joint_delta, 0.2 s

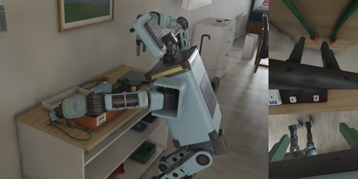R joints 7 134 57 113 -42 95 -125, 362 -236 386, 0 0 -100, 0 -100 0, 110. L joints 117 35 -120 68 -89 11 12, 745 231 24, 68 -37 -64, 47 88 -1, 36. Torso joints 389. Base. Camera -203 1499 905, 30 -87 -40, -94 -35 5

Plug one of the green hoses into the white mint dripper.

L489496502492501494495500
